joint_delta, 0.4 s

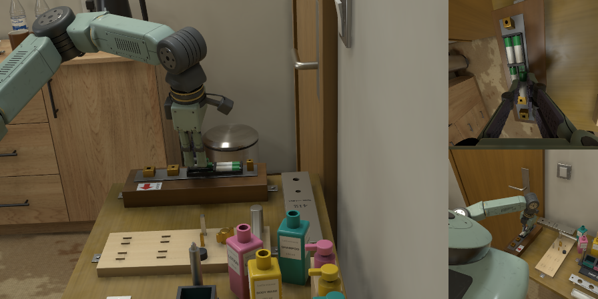R joints -57 112 82 112 77 98 -34, 677 40 95, 5 24 -97, -36 -90 -24, 13. Torso joints 552. Base. Camera 550 -1076 610, 15 90 -41, 98 -20 -8

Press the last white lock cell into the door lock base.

R501496514495516494433495 B500500500
